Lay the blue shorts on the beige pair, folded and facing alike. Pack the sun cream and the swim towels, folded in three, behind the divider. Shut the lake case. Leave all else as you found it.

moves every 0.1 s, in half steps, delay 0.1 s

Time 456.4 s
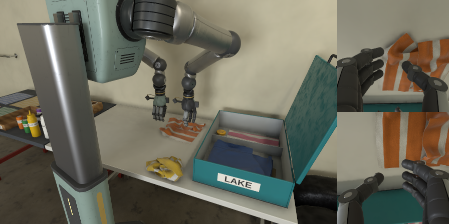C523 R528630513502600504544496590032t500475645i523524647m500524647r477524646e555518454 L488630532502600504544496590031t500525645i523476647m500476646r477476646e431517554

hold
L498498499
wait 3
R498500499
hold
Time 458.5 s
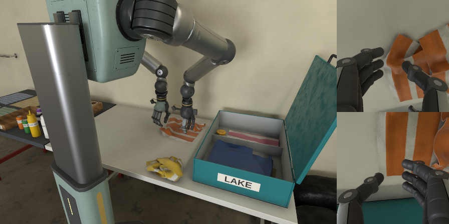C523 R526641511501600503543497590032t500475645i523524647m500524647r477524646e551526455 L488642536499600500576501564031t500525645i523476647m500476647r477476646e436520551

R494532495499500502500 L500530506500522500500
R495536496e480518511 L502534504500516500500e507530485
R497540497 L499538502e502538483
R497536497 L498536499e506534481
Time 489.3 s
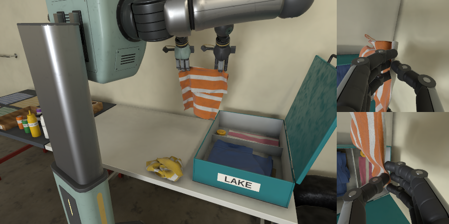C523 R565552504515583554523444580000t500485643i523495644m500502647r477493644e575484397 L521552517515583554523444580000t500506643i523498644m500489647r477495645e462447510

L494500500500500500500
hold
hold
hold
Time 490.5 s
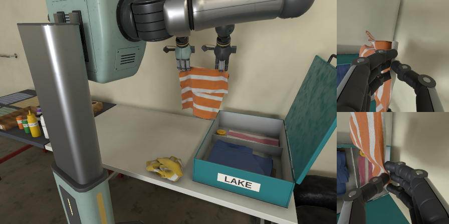C523 R565552504515583554523444580000t500485643i523495644m500502647r477493644e575484396 L521552517515583554523444580000t500506643i523498644m500489647r477495645e462447509

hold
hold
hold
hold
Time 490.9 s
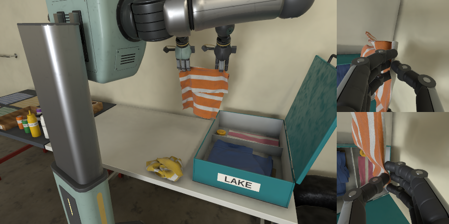C523 R565552504515583554523444580000t500485643i523495644m500502647r477493644e575484396 L521552517515583554523444580000t500506643i523498644m500489647r477495645e462447509

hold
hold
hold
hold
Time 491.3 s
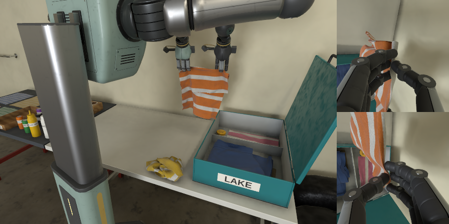C523 R565552504515583554523444580000t500485643i523495644m500502647r477493644e575484396 L521552517515583554523444580000t500506643i523498644m500489647r477495645e462447509

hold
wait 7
B502497499
B507489495
B514478489
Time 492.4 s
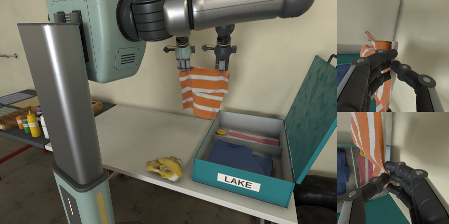C523 R566551504516583554523444580000t500485643i523495644m500502647r477493644e575484395 L522551516515583554523444580000t500506643i523498644m500489647r477495645e463447509

B521466483
B526457479
B530450476
B531449475
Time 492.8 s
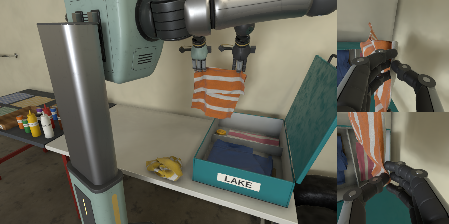C523 R589551494518583553527444578000t500485643i523495644m500502647r477493644e589485386 L545552509518583553527444578000t500506643i523498644m500489647r477495645e483447505

B530450475
B528453476
L483494503 B524459480
B520468484
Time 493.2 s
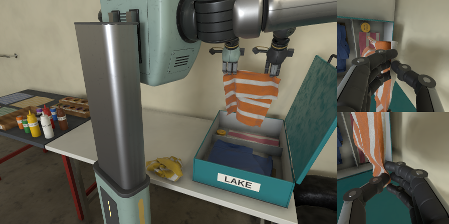C523 R619552478522583552533444576000t500485643i523495644m500502647r477493644e611484371 L577552496522583552533444576000t500506643i523498644m500489647r477495645e514447497

B513480490
B505491495
hold
hold
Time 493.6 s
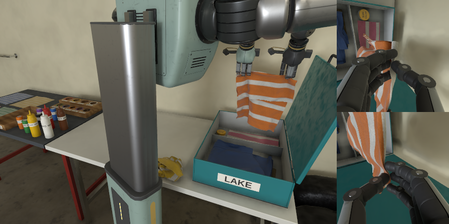C523 R630552471523583551535444575000t500485643i523495644m500502647r477493644e621484363 L588552491523583551535444575000t500506643i523498644m500489647r477495645e527447493

hold
hold
hold
hold
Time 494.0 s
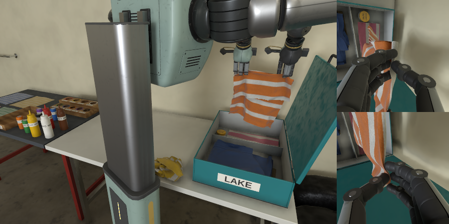C523 R628551472524583551535444575000t500485643i523495644m500502647r477493644e621484363 L586552491523583551535444575000t500506643i523498644m500489647r477495645e527447493

hold
hold
hold
L494498501
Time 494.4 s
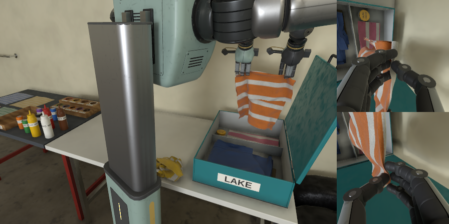C523 R629552472523583551535444575000t500485643i523495644m500502647r477493644e621484363 L587552491523583551535444575000t500506643i523498644m500489647r477495645e528447493

hold
hold
hold
hold
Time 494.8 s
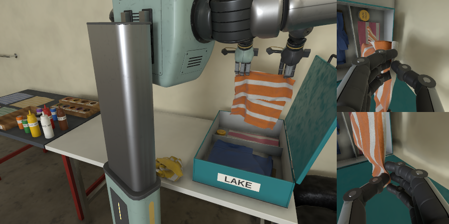C523 R629552472523583551535444575000t500485643i523495644m500502647r477493644e621484363 L587552491523583551535444575000t500506643i523498644m500489647r477495645e528447493

hold
hold
R500510504498500499500 L497510505499500502500
R504526509496500500500 L501526510496500502500
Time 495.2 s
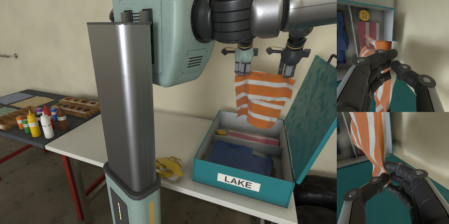C523 R628552472524583551535444575000t500485643i523495644m500502647r477493644e621484363 L587552491523583551535444575000t500506643i523498644m500489647r477495645e528447493

R508540514492500497500 L505538515494500501500
R509546515490500496500 L507544519494500501500
R509548515492500497500 L505548519494500501500
R506550513492500497500 L501550517493500500500e513544532
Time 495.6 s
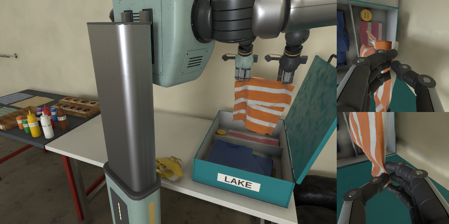C523 R631561475525585546535448578000t500485643i523495644m500502647r477493644e622487369 L589561494521585548536448577000t500506643i523498644m500489647r477495645e530452496

R505552508490500496500 L502552513492500502500e514554539
R501552506491500499500 L499554509493500503500e513554532
R501550503493500500500 L499550506494500501500e511554528
R501546503494500499500 L497546505494500501500e507552530
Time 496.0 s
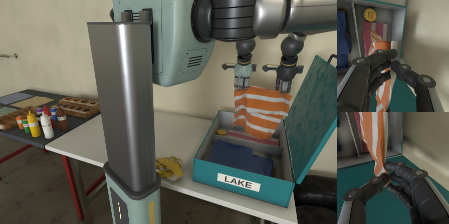C523 R632573477525588540534453581000t500485643i523495644m500502647r477493644e623490376 L590573496520588543537453580000t500506643i523498644m500489647r477495645e533462502

R499538502494500499500 L495538504494500501500e505542522
R497528501494500499500 L495528504496500502500
R498516499 L496516502
hold
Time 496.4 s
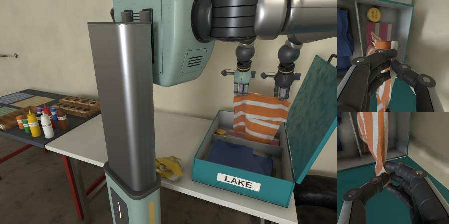C523 R632581477525590536534456583000t500485643i523495644m500502647r477493644e624493381 L590581497518590540538456582000t500506643i523498644m500489647r477495645e534471506

hold
hold
hold
hold
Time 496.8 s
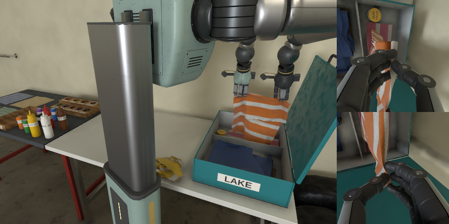C523 R632581477526590536534456583000t500485643i523495644m500502647r477493644e624494381 L590581497518590540538456582000t500506643i523498644m500489647r477495645e534471506

hold
hold
hold
hold
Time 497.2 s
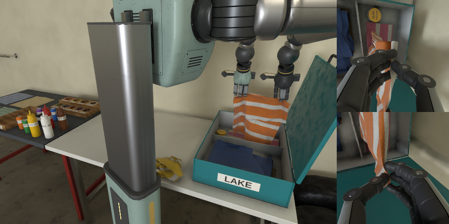C523 R632581477526590536534456583000t500485643i523495644m500502647r477493644e624494382 L590581497518590540538456582000t500506643i523498644m500489647r477495645e534471506

hold
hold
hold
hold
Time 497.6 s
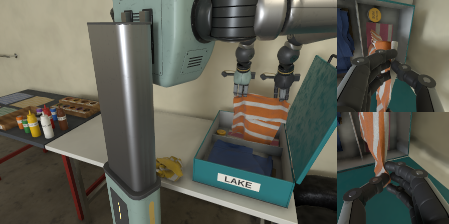C523 R632581477526590536534456583000t500485643i523495644m500502647r477493644e624494381 L590581497518590540538456582000t500506643i523498644m500489647r477495645e534471506

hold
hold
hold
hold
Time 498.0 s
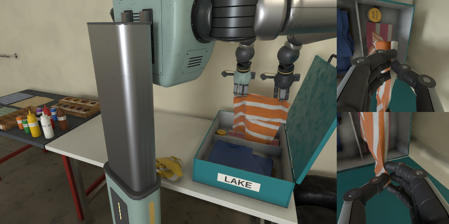C523 R632581477526590536534456583000t500485643i523495644m500502647r477493644e624494381 L590581497518590540538456582000t500506643i523498644m500489647r477495645e534471506

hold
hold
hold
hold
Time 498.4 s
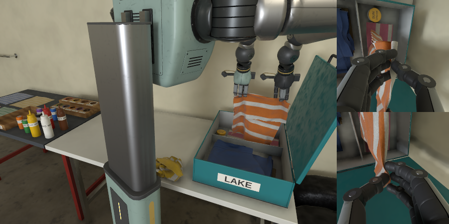C523 R632581477526590536534456583000t500485643i523495644m500502647r477493644e624494381 L590581497518590540538456582000t500506643i523498644m500489647r477495645e534471506

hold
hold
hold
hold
